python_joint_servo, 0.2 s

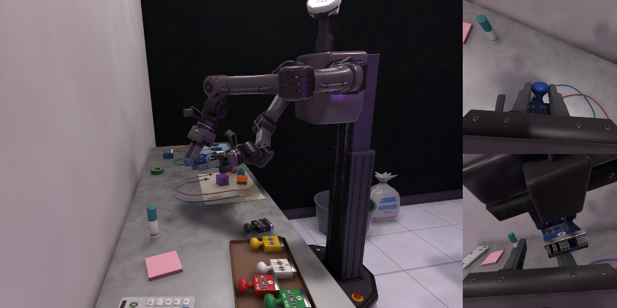R joints 38 -8 -82 65 48 -28 -136, 604 213 138, 94 33 -8, 31 -92 -23, 45. L joints 89 34 -91 88 -78 -34 -20, 636 188 154, 52 19 -83, 34 -94 0, 28. Torso joints 736. Camera 651 1121 435, -17 -95 -27, -98 18 -3
right.servo_j([0.670, -0.144, -1.426, 1.136, 0.832, -0.497, -2.367])
right.gripper.move(0.045)
left.servo_j([1.551, 0.593, -1.583, 1.530, -1.359, -0.586, -0.345])
left.gripper.move(0.028)
torso.move(0.736)

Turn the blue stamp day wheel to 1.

right.servo_j([0.666, -0.148, -1.432, 1.121, 0.834, -0.488, -2.363])
left.servo_j([1.547, 0.594, -1.586, 1.533, -1.355, -0.589, -0.344])
left.gripper.move(0.000)
